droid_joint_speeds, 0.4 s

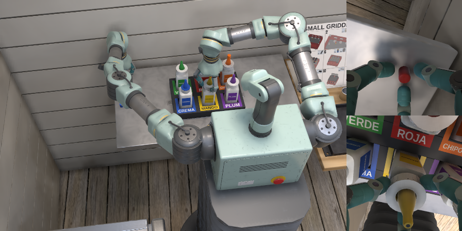R joints 110 0 -106 93 -95 88 -14, 433 80 154, -1 0 -100, -25 -97 0, 40, tips 0 -27 146, 27 14 146, -24 14 146. L joints 84 39 -96 44 -114 91 26, 632 434 17, 5 0 -100, 66 75 3, 28, tips 0 22 147, 19 -11 147, -19 -11 147. Torso joints 396. Base. Camera -661 318 1497, 58 -5 -81, -11 -99 -2

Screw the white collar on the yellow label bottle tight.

[-0.04, 0.01, 0.05, 0.01, -0.08, 0.06, 2.18, 0.82, 0.000, 0.000, 0.000, 0.000, 0.000, 0.000, 0.000, 0.000, 0.000, 0.00, 0.00, 0.00, 0.00, 0.00, 0.00, 0.00, 0.80, 0.000, 0.000, 0.000, 0.000, 0.000, 0.000, 0.000, 0.000, 0.000, 0.000, 0.000, 0.000, 0.000]
